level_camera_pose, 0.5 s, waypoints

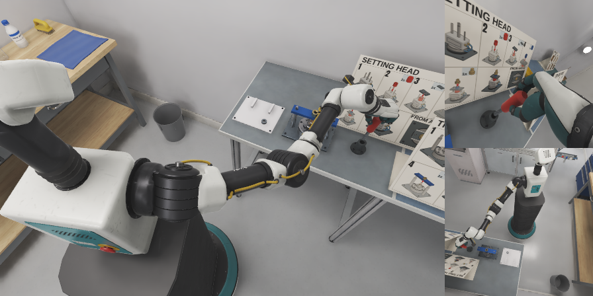R 503 741 580, 21 98 4, 96 -22 17, 24, tips 17 24 124, 24 63 125, 5 62 125, -10 43 56, -22 41 51. Base. Camera 928, -6 83 55, 100 8 0
R626685395521598504596478517024t500500500i500500500m500500500r500500500l500500500 B500500500

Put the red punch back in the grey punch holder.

R625692395523597502596477516009t501521494i498491497m500490495l501500500
